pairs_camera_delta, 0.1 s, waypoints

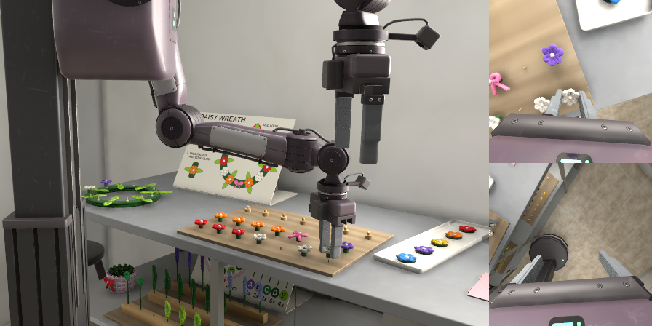R 148 -22 693, -1 98 19, 9 19 -98, 110. L 189 192 1137, -2 98 19, 42 18 -89, 31. Base. Camera 434, 1 -98 -18

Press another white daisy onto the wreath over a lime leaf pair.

R: position x=+0 y=+0 z=+0 rotation rx=-0.1 ry=+0.0 rz=-0.1 | L: position x=-1 y=-19 z=+2 rotation rx=-0.3 ry=+0.4 rz=-0.1 grip=-6 | base forward=+0 left=+0 turn_left=+0.0
